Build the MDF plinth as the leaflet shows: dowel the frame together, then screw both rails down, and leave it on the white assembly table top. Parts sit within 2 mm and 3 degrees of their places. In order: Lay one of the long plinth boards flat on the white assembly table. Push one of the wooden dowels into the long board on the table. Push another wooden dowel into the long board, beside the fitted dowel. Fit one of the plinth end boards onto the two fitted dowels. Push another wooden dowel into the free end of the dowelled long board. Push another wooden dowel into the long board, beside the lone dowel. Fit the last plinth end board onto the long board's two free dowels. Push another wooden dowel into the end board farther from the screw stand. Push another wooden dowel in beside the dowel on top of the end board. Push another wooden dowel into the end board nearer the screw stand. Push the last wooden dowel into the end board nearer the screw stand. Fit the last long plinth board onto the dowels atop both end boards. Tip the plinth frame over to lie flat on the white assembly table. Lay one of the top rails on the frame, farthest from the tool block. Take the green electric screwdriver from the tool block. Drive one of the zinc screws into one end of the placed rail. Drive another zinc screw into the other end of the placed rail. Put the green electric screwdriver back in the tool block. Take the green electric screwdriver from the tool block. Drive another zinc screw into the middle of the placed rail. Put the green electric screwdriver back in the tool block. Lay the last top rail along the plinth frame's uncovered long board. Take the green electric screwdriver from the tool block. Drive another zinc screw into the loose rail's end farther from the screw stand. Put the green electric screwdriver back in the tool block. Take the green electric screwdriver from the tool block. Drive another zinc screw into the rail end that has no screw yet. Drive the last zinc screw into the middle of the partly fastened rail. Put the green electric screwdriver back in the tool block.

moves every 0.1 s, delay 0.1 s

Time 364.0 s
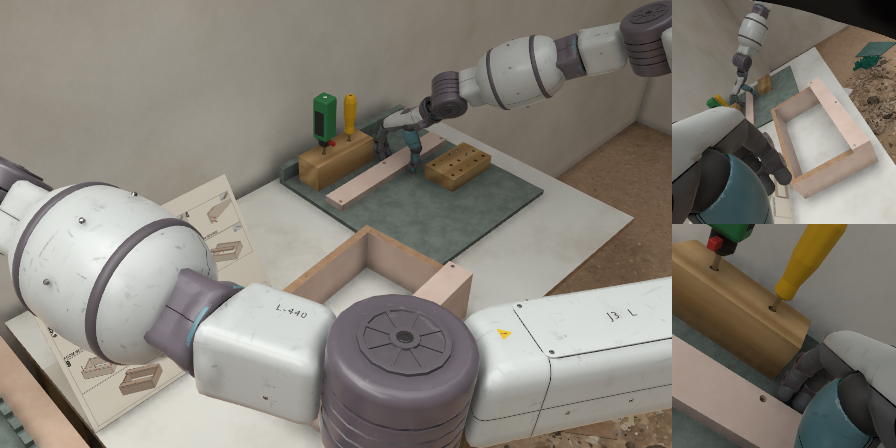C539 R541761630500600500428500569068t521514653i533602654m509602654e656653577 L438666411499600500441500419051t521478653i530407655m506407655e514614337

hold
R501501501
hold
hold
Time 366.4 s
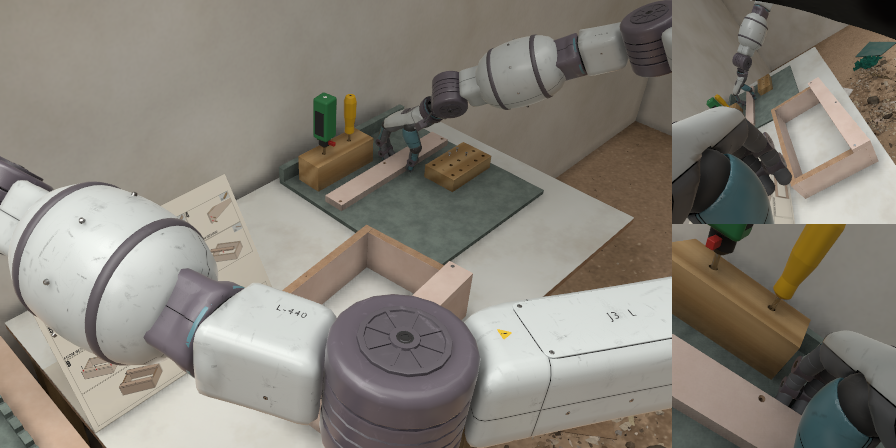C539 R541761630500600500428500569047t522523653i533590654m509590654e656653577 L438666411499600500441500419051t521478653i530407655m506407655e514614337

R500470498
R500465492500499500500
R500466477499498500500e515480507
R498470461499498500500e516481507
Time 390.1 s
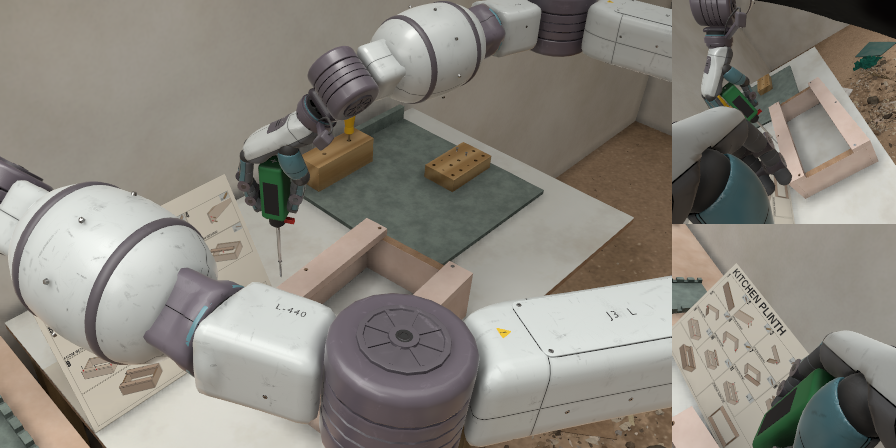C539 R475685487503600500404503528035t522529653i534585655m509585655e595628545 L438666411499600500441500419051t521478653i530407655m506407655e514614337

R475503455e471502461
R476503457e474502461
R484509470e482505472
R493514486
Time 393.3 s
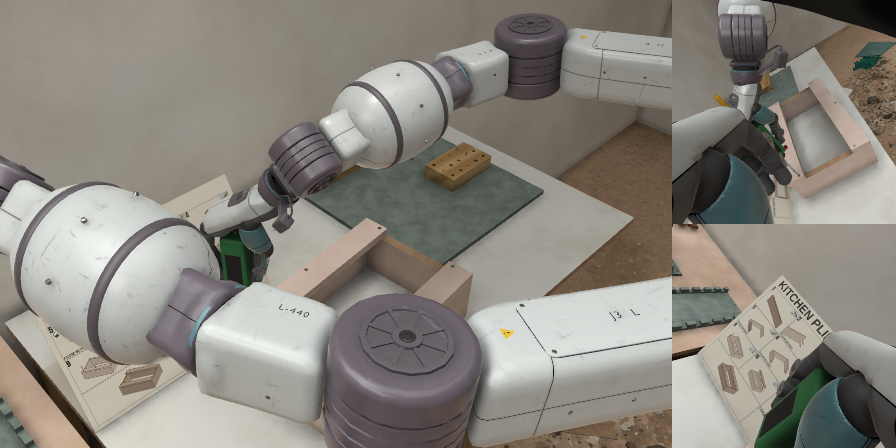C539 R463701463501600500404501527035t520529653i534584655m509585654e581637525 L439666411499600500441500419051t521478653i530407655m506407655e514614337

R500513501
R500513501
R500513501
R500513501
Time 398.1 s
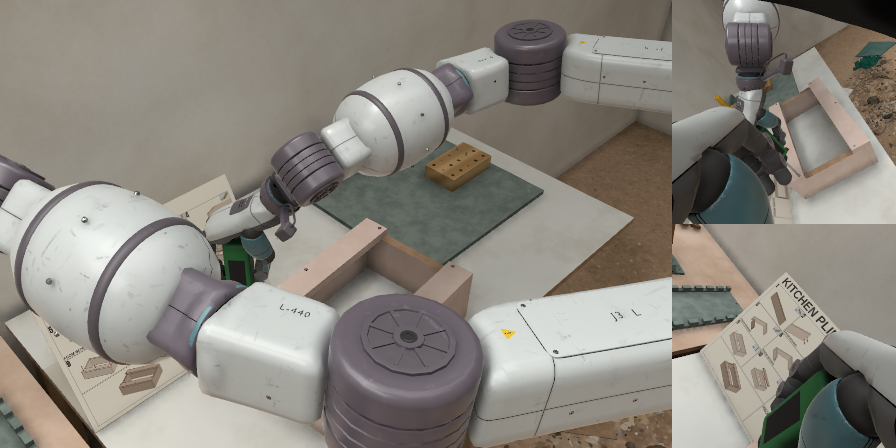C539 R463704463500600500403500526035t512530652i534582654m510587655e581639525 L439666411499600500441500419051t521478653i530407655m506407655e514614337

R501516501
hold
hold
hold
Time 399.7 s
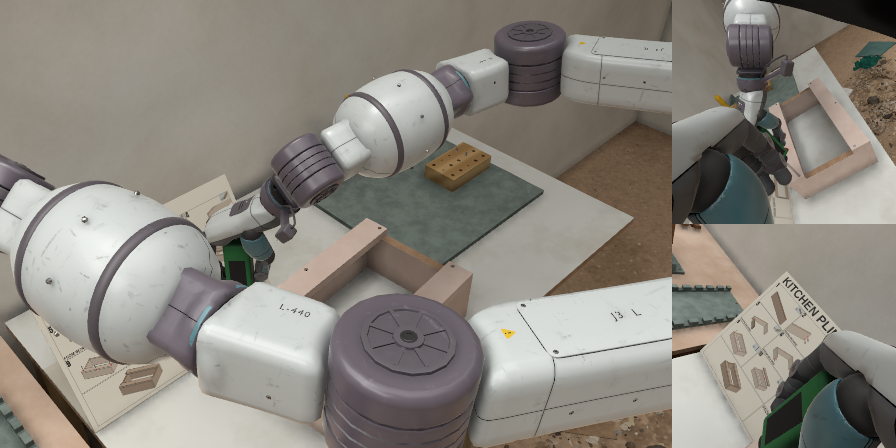C539 R463705463500600500403500526034t510530651i534581654m511588655e581640525 L439665411499600500441500419051t521478653i530407655m506407655e514614337

hold
R501516501t516540487
hold
hold
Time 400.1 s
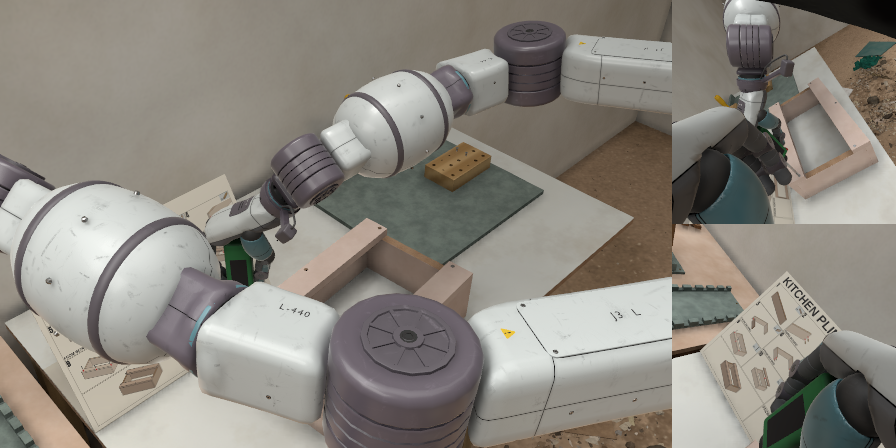C539 R463705463500600500403500526033t508530651i534580654m511588655e581640525 L439665411499600500441500419051t521478653i530407655m506407655e514614337

hold
R501517501
hold
hold
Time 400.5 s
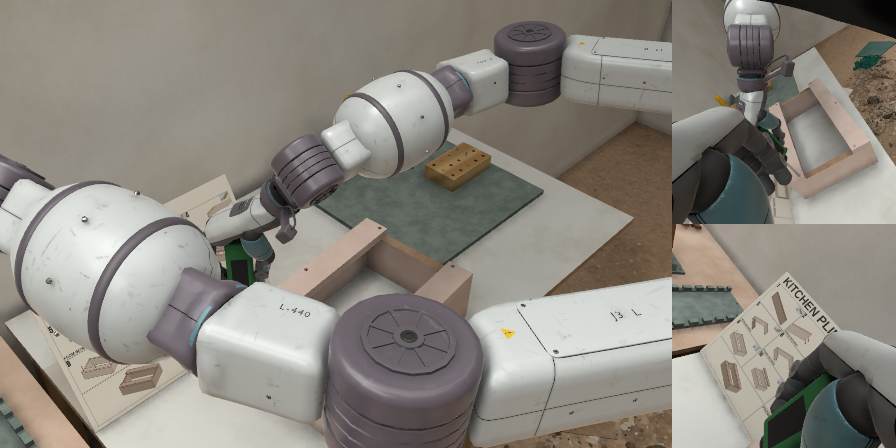C539 R463705463500600500403500526033t506530651i534579654m511588654e581640525 L439665411499600500441500419051t521478653i530407655m506407655e514614337

hold
R501509501
R500501501
R499489500500503498500
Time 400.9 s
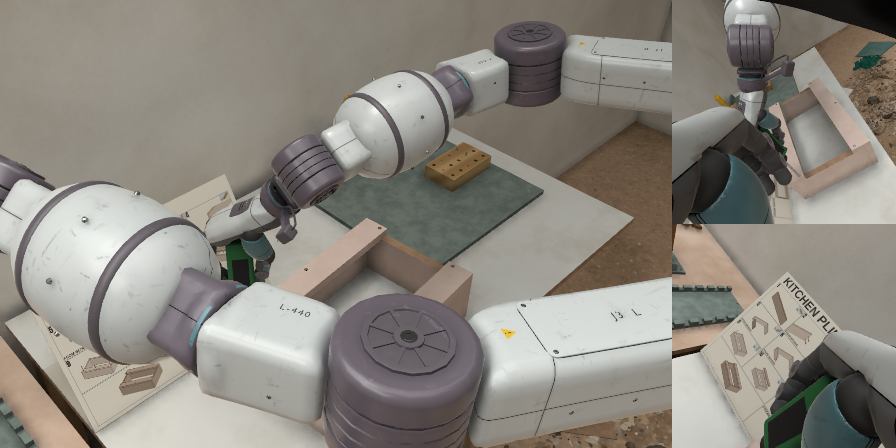C539 R463705463500600500403500526033t506530651i533579654m511588654e581640525 L439666411499600500441500419051t521478653i530407655m506407655e514614337

R500478502500504498500
R503474516500508499500t511542486i497479493m498478492e502483506
R506478533500512500500t507542485e508485515
R508490546500512500500e513493521
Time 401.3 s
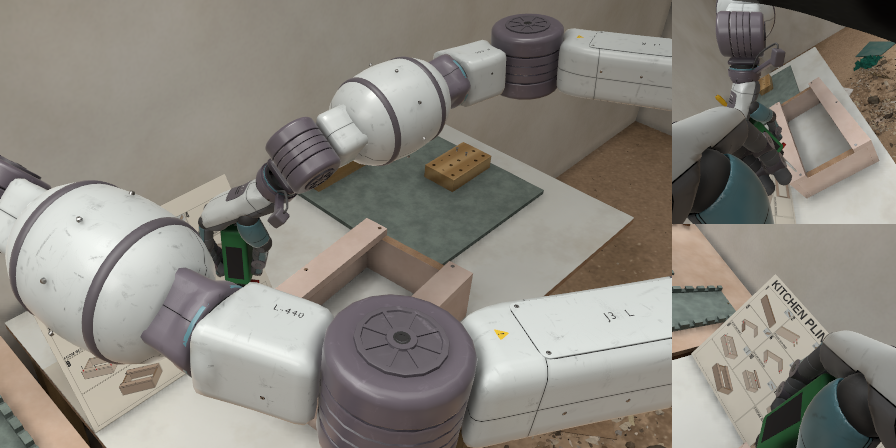C539 R463697466502600501405501532035t515529652i533582654m510586655e581635526 L438665411499600501441500419051t521478653i530407655m506407655e514614337

R508498552501511500500t506542486e516498524
R507505554501509500500e517500524
R507507552501508500500t506542486i498479493e517502524
R508506550501507500500e518502523
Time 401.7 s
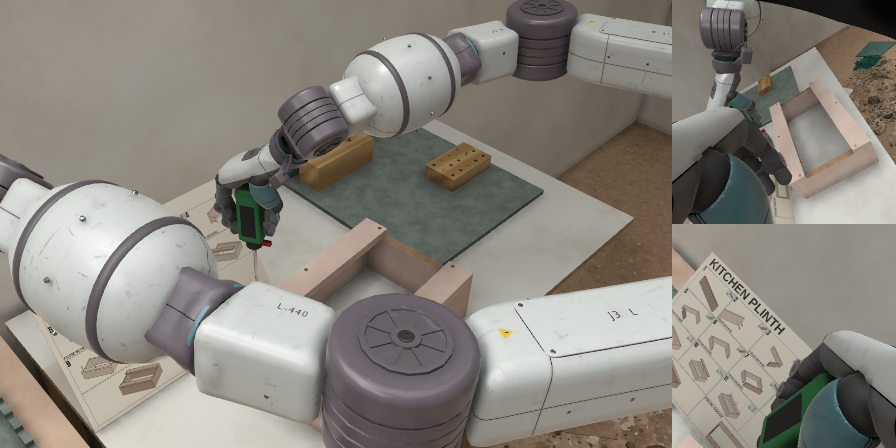C539 R467695487501600501412500547035t512529652i533582654m510586655e588633536 L438666412499600500441500419051t521478653i530407655m506407655e514614337

R509508550500507500500t506541486e518503521
R508508551500508500500e518503520
R508508552501508500500e517503518
R509510552501508500500t506541486e517504517
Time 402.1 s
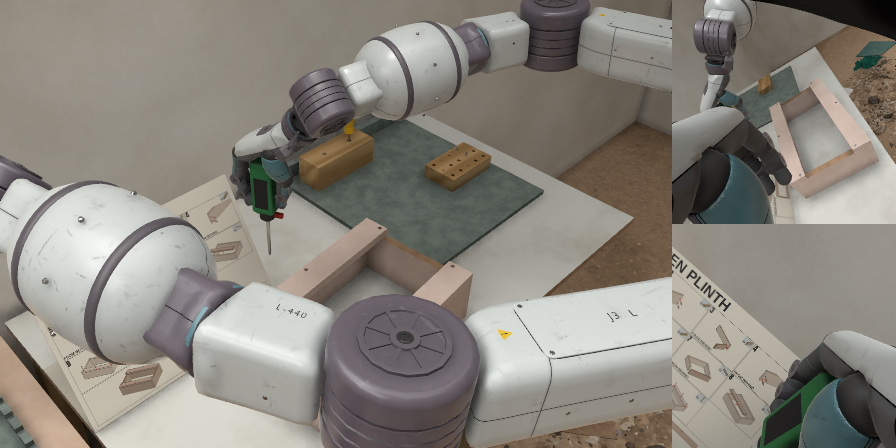C539 R470697509500600501418499557034t510529652i534581654m510587655e596634546 L438665411499600501441500419051t521478653i530407655m506407655e514614337

R508507551500508501500e517503517
R509507551500509501500e516503515
R510508551500509500500e515503514
R510503551500509500500e515501513
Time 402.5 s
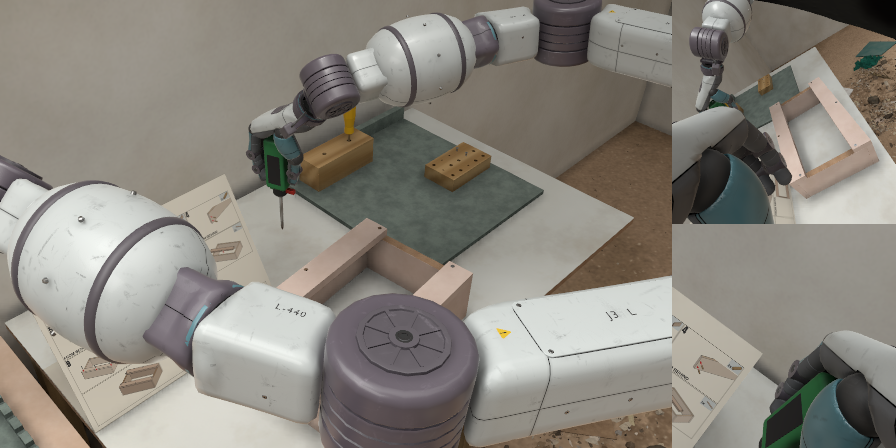C539 R474701532500600502426499567034t508530651i534580654m510587655e604636553 L438666411499600500441500419051t521478653i530407655m506407655e514614337

R510502550500509501500e515501512
R511501551501509501500e514500512
R511500551501508500500t507540487i497482494e513499511
R511499551500507500500e513499510
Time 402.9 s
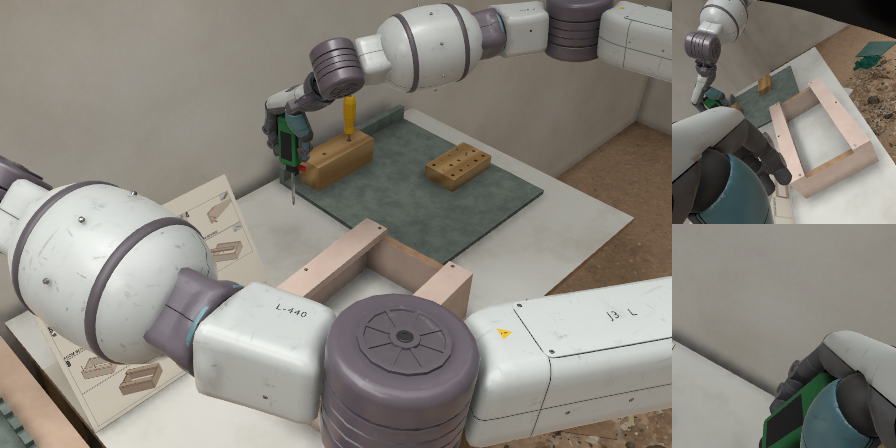C539 R479702554499600502436498577034t508530651i534580654m510587655e610636558 L438666411499600501441500419051t521478653i530407655m506407655e514614337

R510498552500506500500e512498509
R511498552501506500500e510498508
R511500551501506500500e509500507
R510498551501506500500e508499505
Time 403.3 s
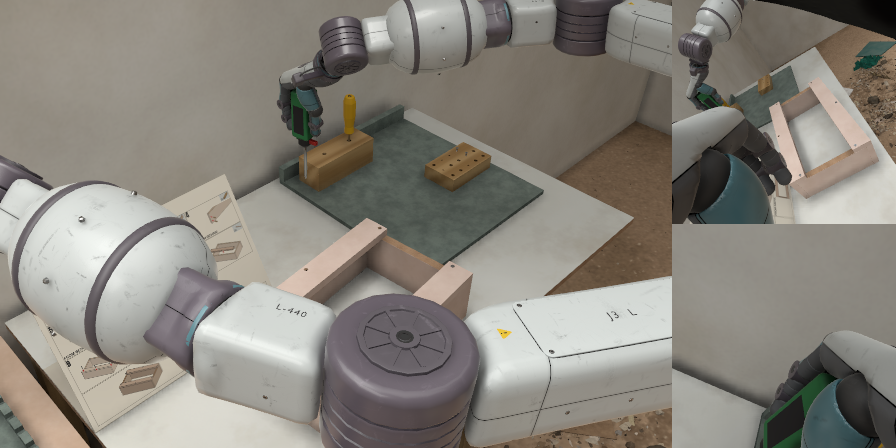C539 R484701577499600502444498583033t505530651i534579654m510587655e615635562 L438666411499600500441500419051t521478653i530407655m506407655e514614337

R510498550501506501500e506499503
R511500550501507501500e504500502
R511502550501507500500e501502501
R510506547501507500500e497504499
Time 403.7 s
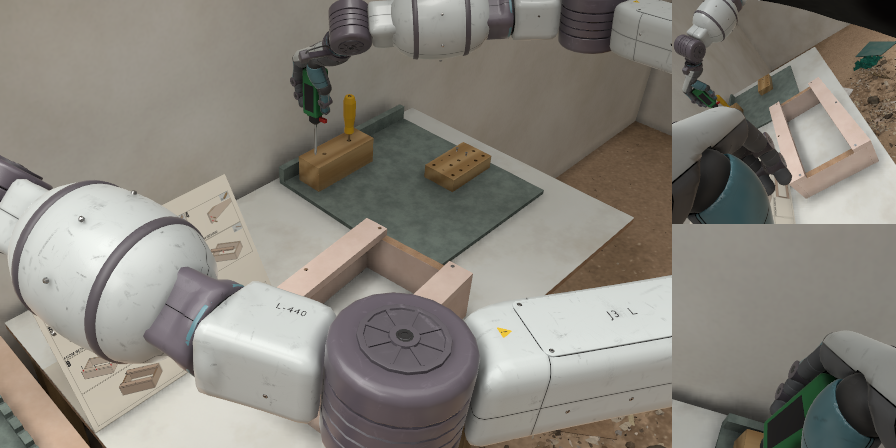C539 R489701599499600503452497588033t505530651i534579654m510587655e618635564 L438666411499600501441500419051t521478653i530407655m506407655e514614337

R508509541501508501500e495504496
R505512525e495506496
R502515508e497508497
R500511499e498506498
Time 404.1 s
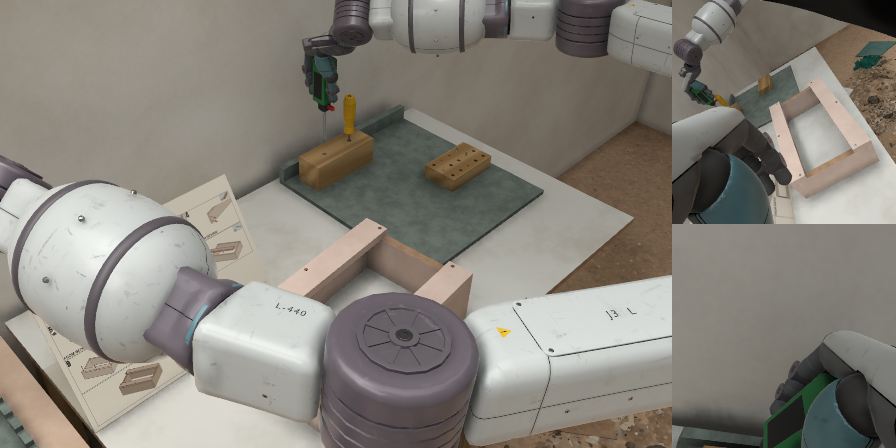C539 R493705617499600503461497592033t505530651i534579654m510587655e617637563 L438666412499600501441500419051t521478653i530407655m506407655e514614337

R499502499501500500500e499501500
hold
hold
hold
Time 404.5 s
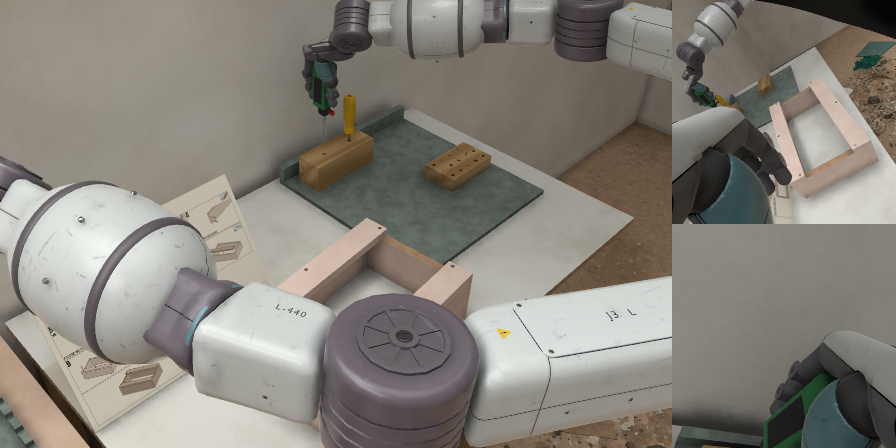C539 R493708617499600504460496592033t505530651i534579654m510587655e616639562 L438666411499600500441500419051t521478653i530407655m506407655e514614337

hold
R501499499
hold
hold
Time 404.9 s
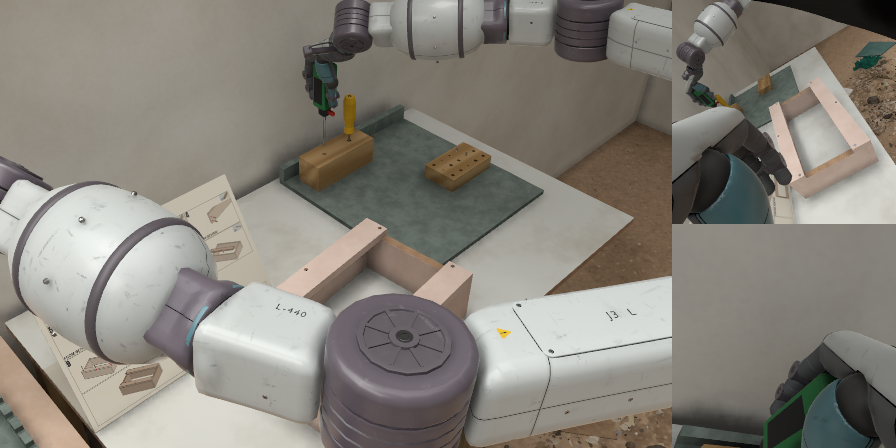C539 R493708617499600504460496592033t505530651i534579654m510587655e616639562 L438666412499600500441500419051t521478653i530407655m506407655e514614337

hold
hold
R499505500499498498500
R497511501499496497500
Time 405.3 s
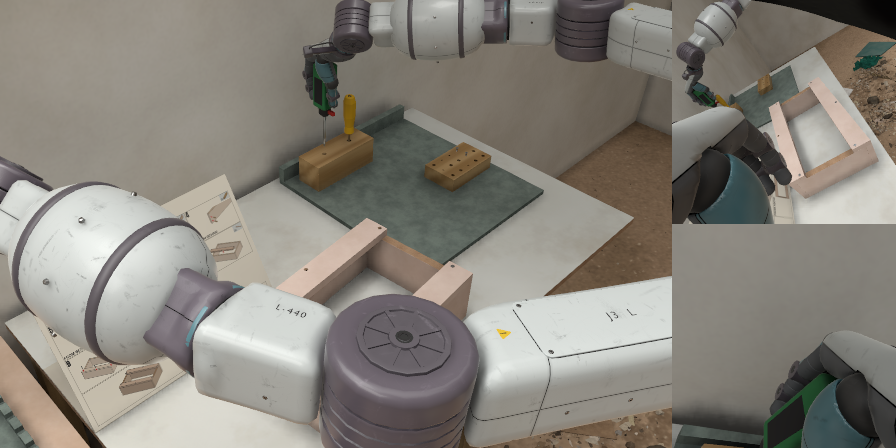C539 R493708617499600504460496592033t505530651i534579654m510587655e616639562 L438666411499600500441500419051t521478653i530407655m506407655e514614337

R497514501
R499512501
R500511500
R501513499
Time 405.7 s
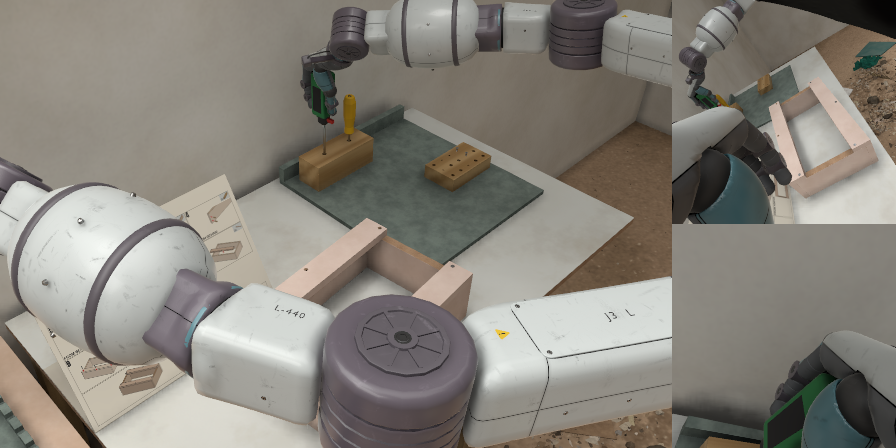C539 R492714617501600503457498590033t505530651i534579654m510587655e614641560 L438666411499600500441500419051t521478653i530407655m506407655e514614337

R501520499
R500526500
R500526500
R500522500e496508494
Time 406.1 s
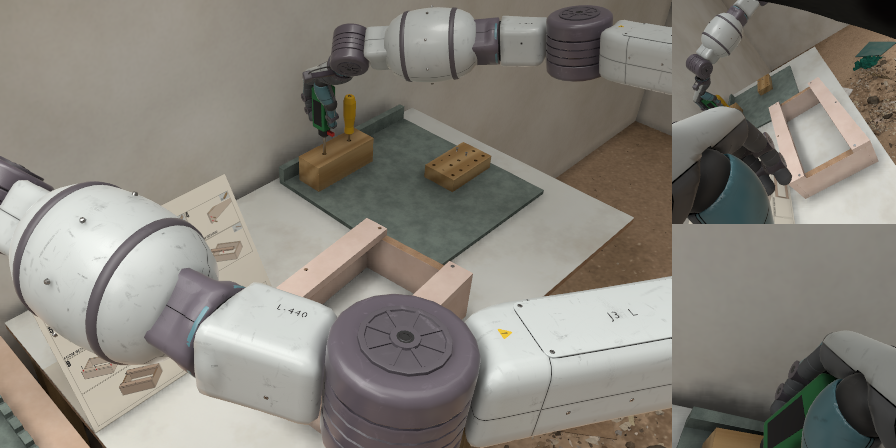C539 R492724617501600503457498590033t505530651i534579654m510587655e612646558 L438666411499600500441500419051t521478653i530407655m506407655e514614337

R500514500
R500506499
R502503500
R501501500
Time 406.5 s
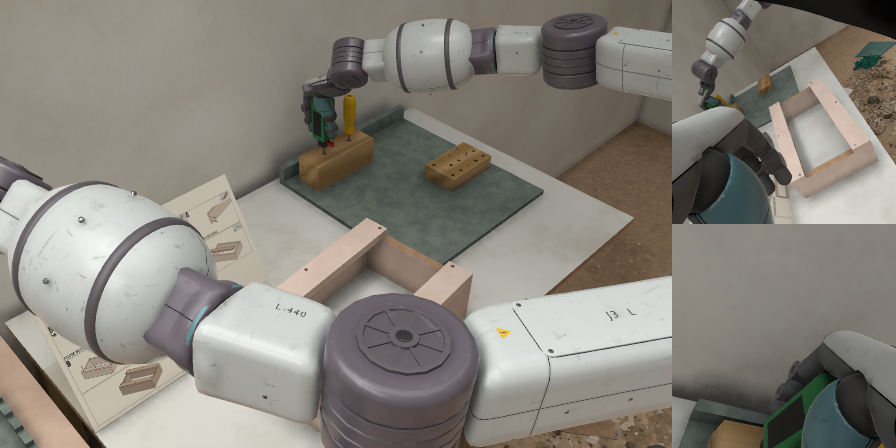C539 R492729617501600503457498590033t505530651i534579654m510587655e610649556 L438666411499600500441500419051t521478653i530407655m506407655e514614337

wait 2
Rt505521496i499491497m499488496
Rt501500500i500499500m500499500
R500500500t500499500i500501500m500501500
hold
